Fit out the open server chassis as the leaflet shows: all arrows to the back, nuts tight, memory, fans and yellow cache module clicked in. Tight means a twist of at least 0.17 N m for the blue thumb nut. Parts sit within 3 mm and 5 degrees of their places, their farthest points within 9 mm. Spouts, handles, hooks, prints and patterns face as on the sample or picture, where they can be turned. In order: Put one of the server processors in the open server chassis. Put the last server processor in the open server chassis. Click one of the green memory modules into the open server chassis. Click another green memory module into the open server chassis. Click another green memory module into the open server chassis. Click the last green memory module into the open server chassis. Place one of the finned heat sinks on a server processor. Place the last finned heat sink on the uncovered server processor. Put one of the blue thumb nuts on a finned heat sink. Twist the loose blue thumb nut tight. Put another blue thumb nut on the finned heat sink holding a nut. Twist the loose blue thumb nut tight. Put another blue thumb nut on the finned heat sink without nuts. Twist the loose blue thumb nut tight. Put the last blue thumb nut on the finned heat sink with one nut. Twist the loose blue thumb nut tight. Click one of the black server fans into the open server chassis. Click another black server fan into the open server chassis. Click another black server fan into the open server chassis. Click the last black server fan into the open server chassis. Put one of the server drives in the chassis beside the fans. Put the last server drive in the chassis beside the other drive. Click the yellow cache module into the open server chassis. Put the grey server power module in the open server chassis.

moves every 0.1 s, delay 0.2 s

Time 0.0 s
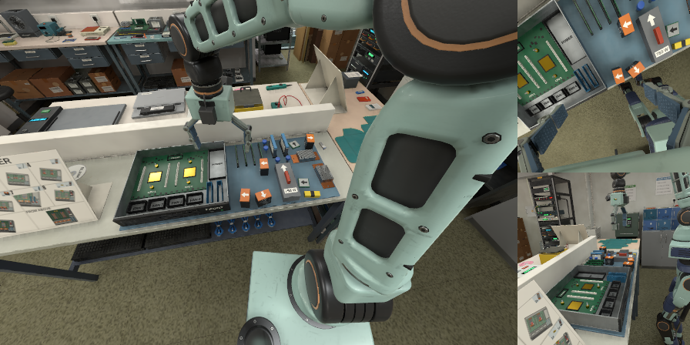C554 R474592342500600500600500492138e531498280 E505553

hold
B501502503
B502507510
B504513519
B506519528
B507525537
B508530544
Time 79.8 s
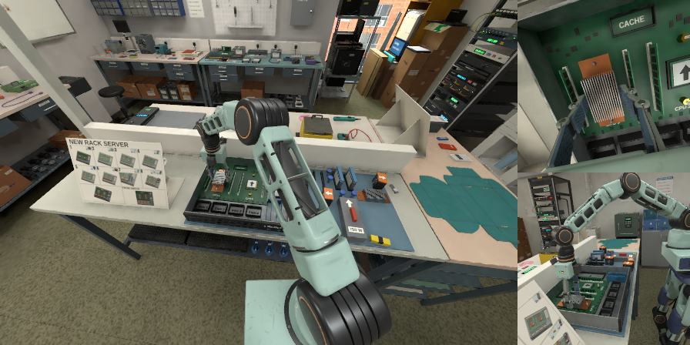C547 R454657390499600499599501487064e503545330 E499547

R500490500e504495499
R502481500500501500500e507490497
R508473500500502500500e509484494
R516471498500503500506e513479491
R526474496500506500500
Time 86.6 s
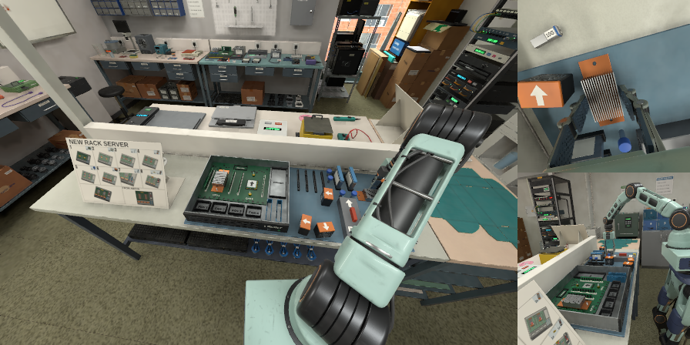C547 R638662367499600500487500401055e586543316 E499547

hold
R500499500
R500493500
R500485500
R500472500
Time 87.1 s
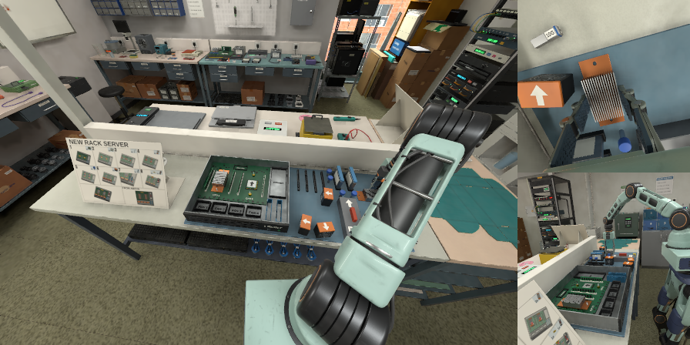C547 R638662366499600500487500401055e586543316 E499547

R499462500
R495461500500499500500
R489466501500497500500
R478473502500494500500
R466478504500490500500
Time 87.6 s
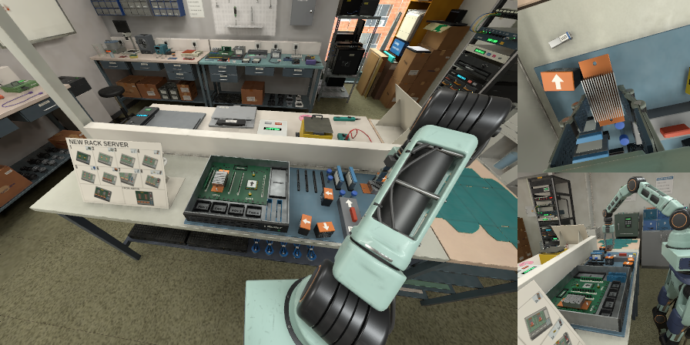C547 R637645367499600500488500401055e582535313 E499547

R455484505500486500500
R448489507500483500500
R446493506499483500500e479482493
R444496506499482501500
R444498506500482501500
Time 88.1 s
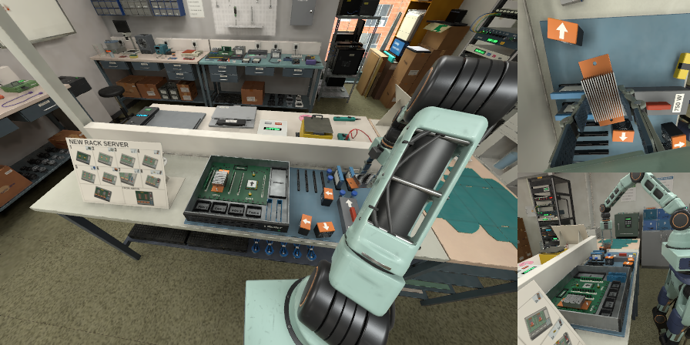C547 R615636369500600501513501401055e571523309 E499547

R445499506500483501500
R444499506499483500500
R445499507500482500500
R445500507500482501500
R445499506500482501500
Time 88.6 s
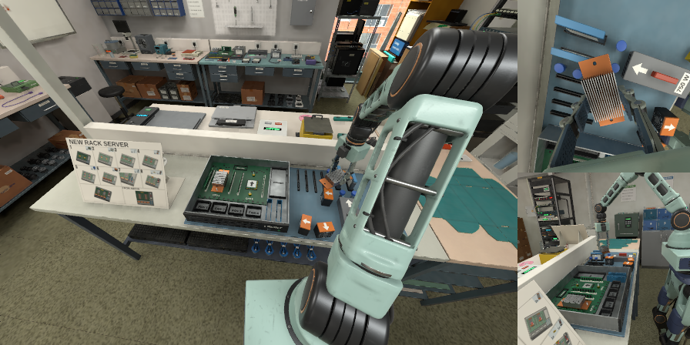C547 R584636373500600500545500411055e559516306 E499547

R444500506500482501500
R444499506500483500500
R445499506500483500500
R444499506500482501500
R445499506500482501500
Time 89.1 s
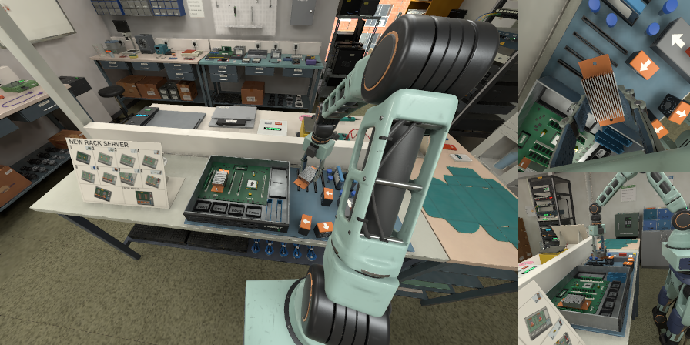C547 R554636377500600500572500430055e549513307 E499547

R444500507500482500500e486504508
R444500507500482500500
R445500506500482501500
R444502506500482501500
R446506506500483500500
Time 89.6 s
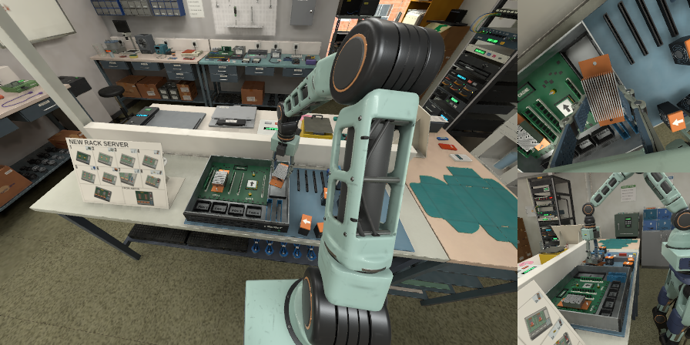C547 R524636381500600500591500459055e540515310 E499547

R449511505500485500500
R457516505500488501500
R468519504501493501500
R479521503501497501500
R490517501
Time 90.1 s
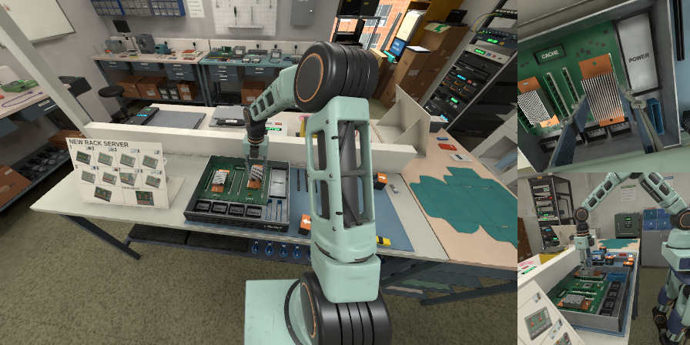C547 R498642384500600499599500485055e530521318 E499547

R497511500
R500505500
hold
hold
hold
